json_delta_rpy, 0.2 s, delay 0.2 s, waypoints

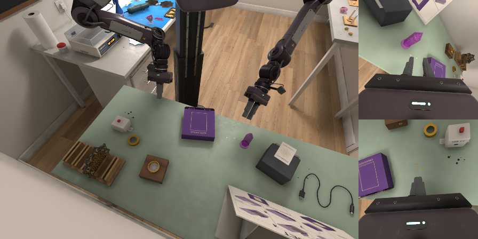R 183 -245 104, 48 -23 -84, -55 -83 -9, 0. L 418 109 112, 53 -58 -62, -17 -78 60, 24. Base. Camera 783 -311 757, -55 15 -82, 28 96 -1

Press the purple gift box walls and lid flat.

{"right": {"position": {"x": 0.7, "y": -0.8, "z": -0.4}, "rotation": {"roll": -0.4, "pitch": 0.2, "yaw": -0.2}}, "left": {"position": {"x": 72.2, "y": 69.9, "z": -8.6}, "rotation": {"roll": -12.9, "pitch": 10.3, "yaw": 5.3}}, "base": {"forward": -0.4, "left": 0.1, "turn_left": 0.0}}
